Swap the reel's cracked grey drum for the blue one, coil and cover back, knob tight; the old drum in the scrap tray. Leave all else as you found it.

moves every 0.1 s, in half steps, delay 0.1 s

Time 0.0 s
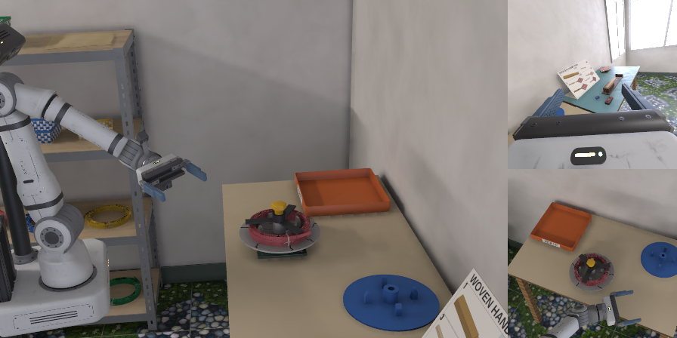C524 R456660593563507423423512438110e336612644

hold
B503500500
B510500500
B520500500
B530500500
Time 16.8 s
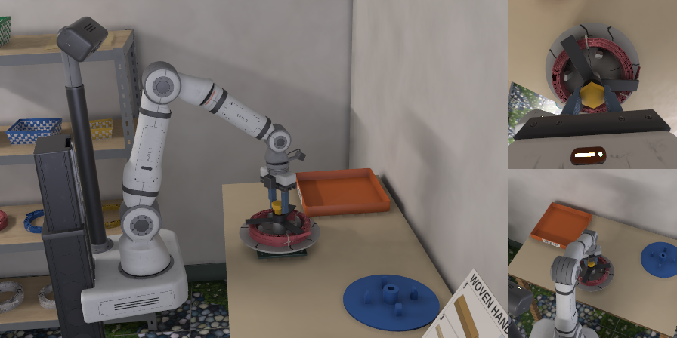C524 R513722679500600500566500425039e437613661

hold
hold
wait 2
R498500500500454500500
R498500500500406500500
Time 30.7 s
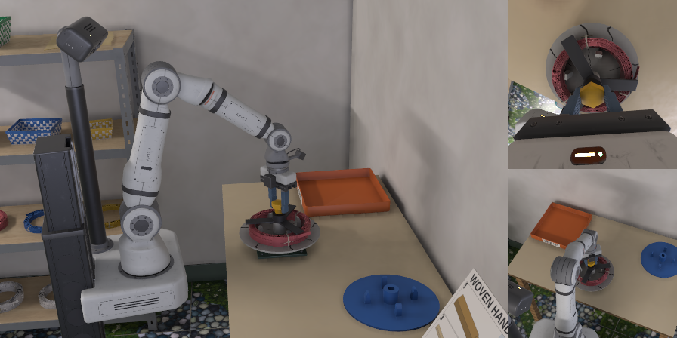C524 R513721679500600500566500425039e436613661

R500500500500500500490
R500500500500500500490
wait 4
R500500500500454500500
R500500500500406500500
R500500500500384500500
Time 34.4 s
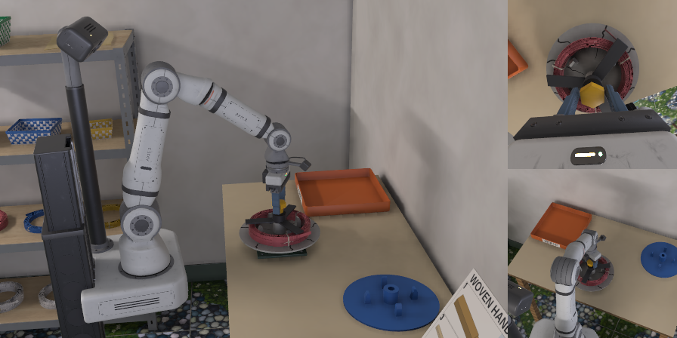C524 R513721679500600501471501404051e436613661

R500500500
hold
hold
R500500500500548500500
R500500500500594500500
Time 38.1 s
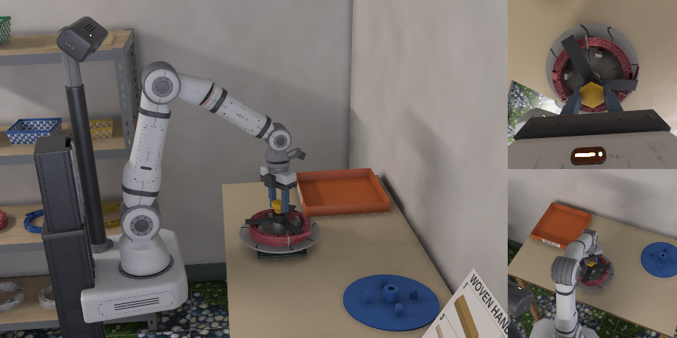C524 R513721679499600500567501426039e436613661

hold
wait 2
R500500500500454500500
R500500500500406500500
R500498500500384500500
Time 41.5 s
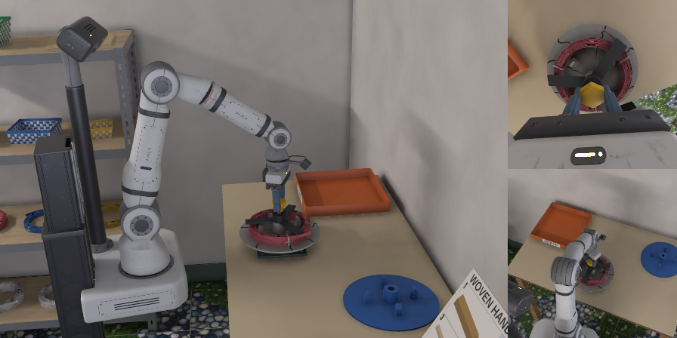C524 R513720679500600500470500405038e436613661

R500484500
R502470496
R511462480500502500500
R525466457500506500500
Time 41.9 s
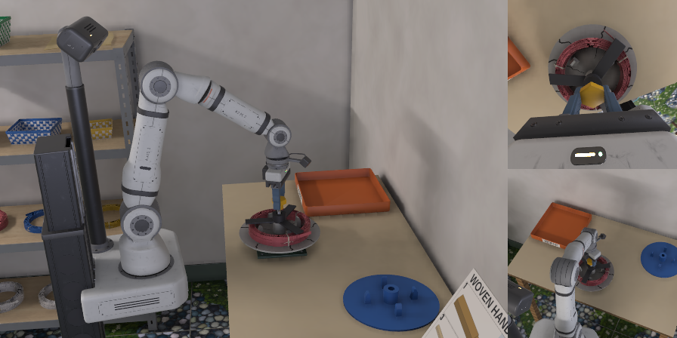C524 R513717679500600500470500405038e434612660

R542486433500514500500
R552506415500518500500
R559524406500522500500
R557536406498522500500
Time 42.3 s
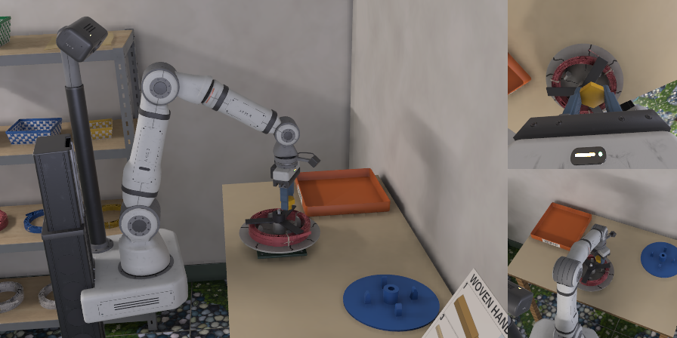C524 R521713667499600501463500407038e438613658

R554550410498522500500
R552560415498520500500
R548572425500522498500
R538584437500520498500
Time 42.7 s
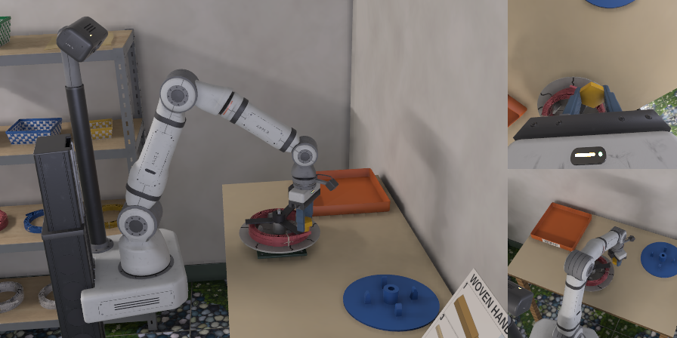C524 R532723648499600501449500414038e452618653

R525588459498516498500
R513582478498510500500
R504558494
R500532498500502500500
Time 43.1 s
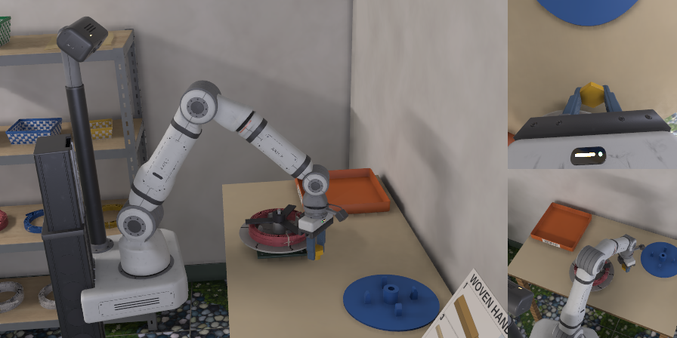C524 R538740639499600500439500421038e465625649

R500510500
R500502500
hold
hold
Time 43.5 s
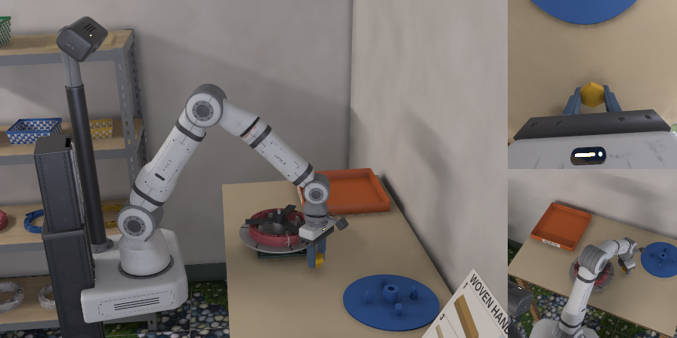C524 R538744638499600500439500421038e467626648

R500508500
R500516500
R500524500
R500526500
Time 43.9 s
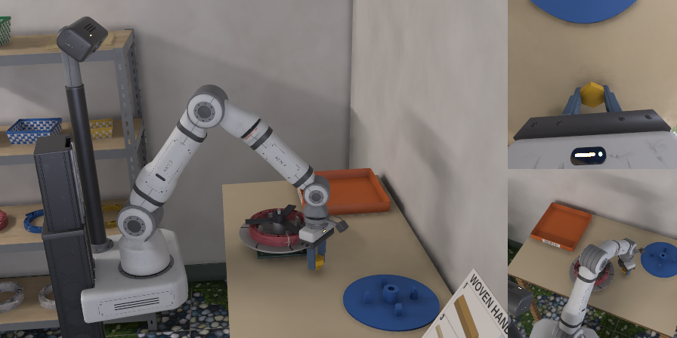C524 R538746638499600500439500421038e468627648

R500522500500500498500
R498514500
hold
hold
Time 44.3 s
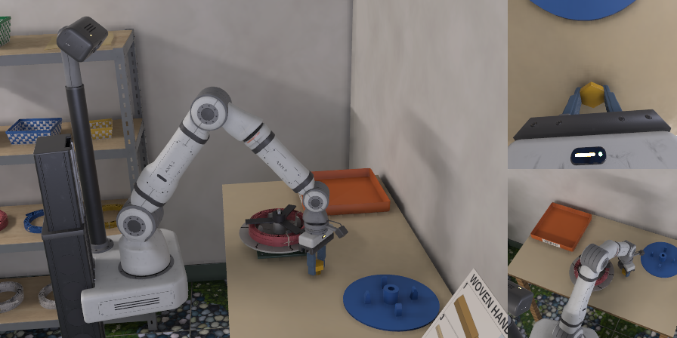C524 R538750638500600500439500421038e470628648

hold
R500502500500500500516
hold
hold
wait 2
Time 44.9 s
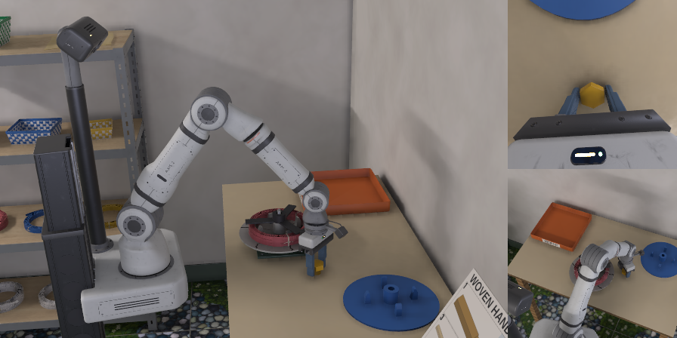C524 R538750638500600500439500421052e470628648

hold
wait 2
R500482500
R500460502
R496430506494498492500
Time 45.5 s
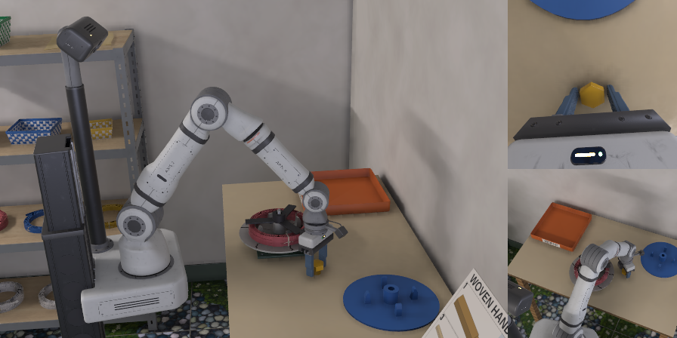C524 R538750638500600500439500421054e470628648

R492412512488496484500
R485406526481494477500
R479414539479492471510
R473424549477490469500
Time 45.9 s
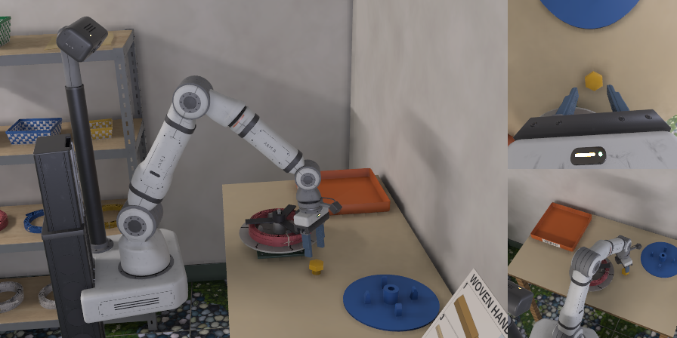C524 R537733641510599493440500420054e456620652

R468430555477492467500
R466438561479492467500
R462444567479492467500
R460452571481492467500
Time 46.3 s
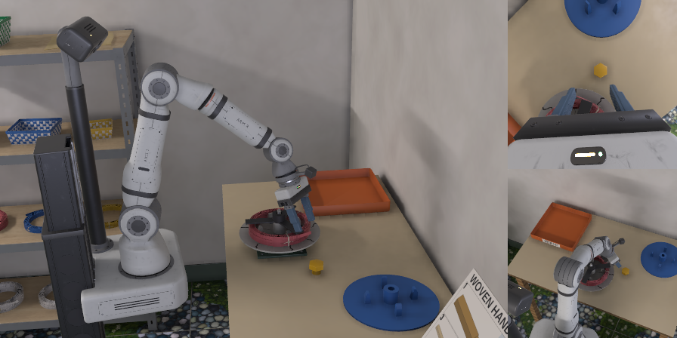C524 R531719652533592478446500416064e434612657

R458460573481492467500
R456472575481492467500
R456484575481492467500
R462506567485492472500
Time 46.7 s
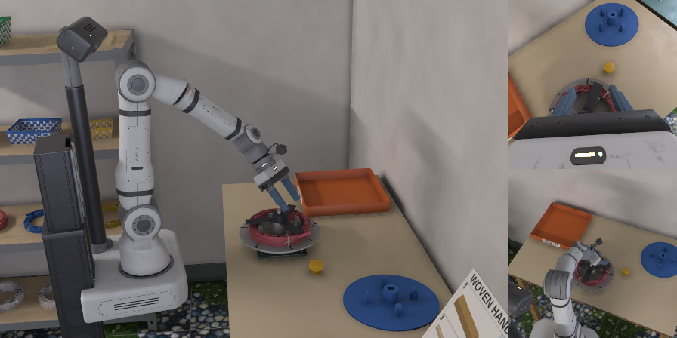C524 R522710667555577469451500413064e419610658

R471528551489494478500
R485534528
R494526510500500496500
hold
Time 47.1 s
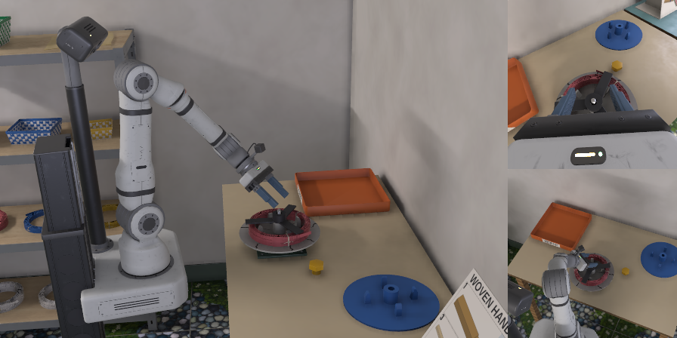C524 R516714678568565465455500411064e421610661

R500504498
hold
hold
R500514500
R502528500500500500491
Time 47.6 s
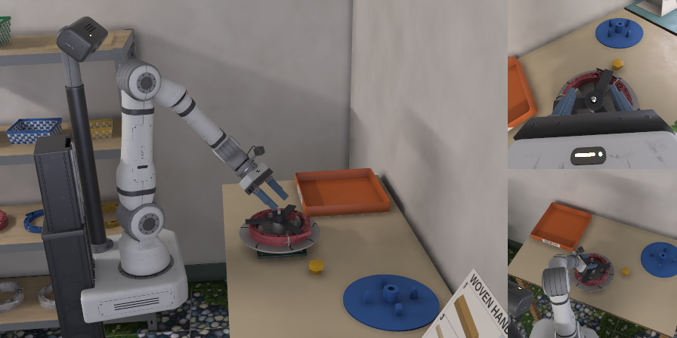C524 R515715678568565465454500411064e422611661

R502544500
R500550500
R498540500
R500522500
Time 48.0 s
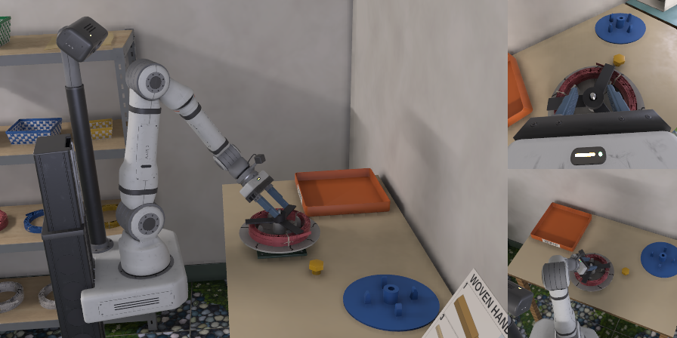C524 R516723678568564465454500411055e428612666

R500508500
hold
R500500500
R500498500500500500460
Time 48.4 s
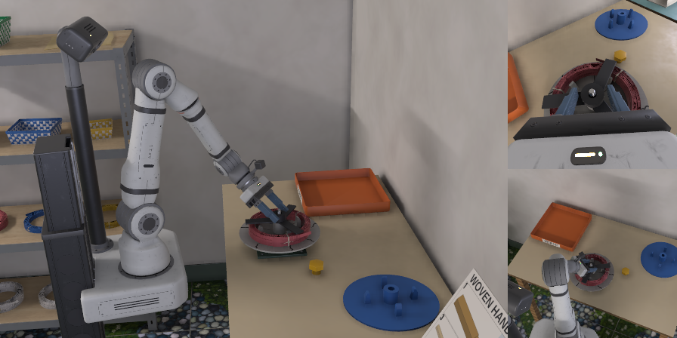C524 R516726678568564465454500411055e431612668

R500498500500500500460
R500500500500500500460
R500500500500500500460
R500500500500500500490
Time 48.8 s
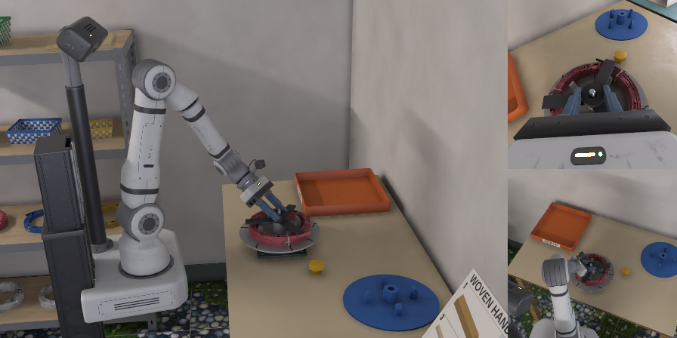C524 R516726678568564465454500411040e431612668

R500500500500500500490
R500500500500500500490
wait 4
R500484500
R500464500
R500438498
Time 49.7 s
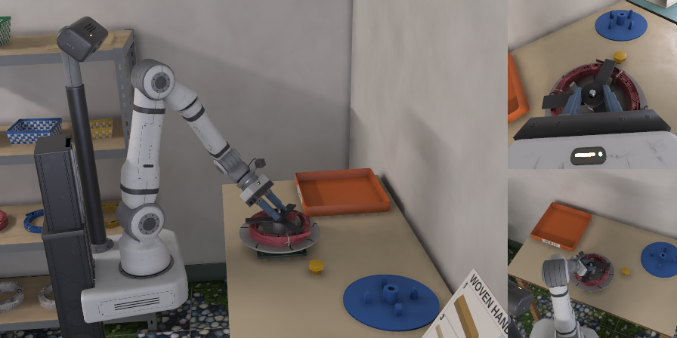C524 R516724678568565465454500411039e430612667

R500424494
R501428472500504500500
R502442442500508500500
R504468410498514500500
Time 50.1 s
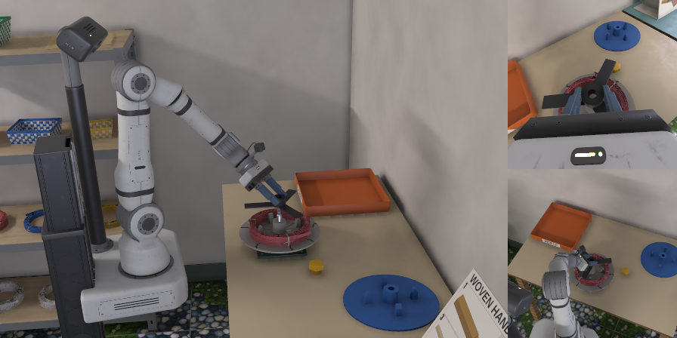C524 R516711674567565464453500412039e419610659

R503488390498518500500
R503506382498520500500
R503514380500522498500
R503522382500522498500
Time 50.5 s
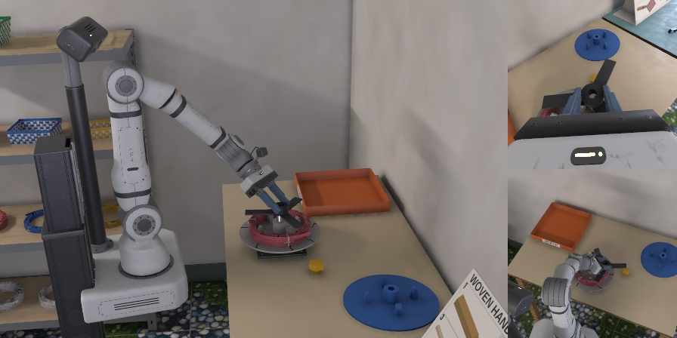C524 R516709652562565456443500418039e413610655

R503530384498522500500
R503538386498522500500
R503542386500522500500
R501548390500522500500
